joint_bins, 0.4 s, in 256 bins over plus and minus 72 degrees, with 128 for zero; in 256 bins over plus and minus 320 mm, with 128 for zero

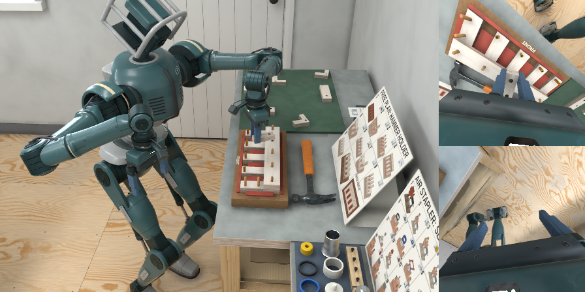R joints 109 77 -85 120 -74 108 -134, 344 -338 1042, 0 0 -100, 0 -100 0, 110. L joints 96 23 -80 94 96 -102 -55, 452 58 1011, 1 1 -100, -80 60 0, 24. Torso joints 346. Base. Camera 1162 -1087 1899, -50 66 -56, 81 59 -3

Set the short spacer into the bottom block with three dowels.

127 128 127 128 127 127 128 255 128 97 125 93 123 132 97 36 130 128 128 128
